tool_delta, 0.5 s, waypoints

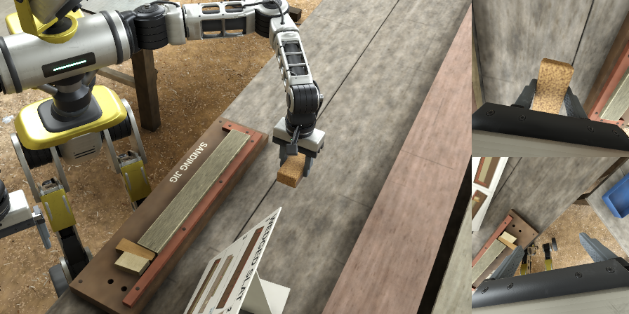R -378 791 545, 0 100 0, -87 0 -49, 110. L 158 950 917, 1 100 -1, -87 1 50, 51. Base. Camera 1848, 1 71 71, 100 -1 0

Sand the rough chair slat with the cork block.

R500500500 L444609496499499499490 B500500500
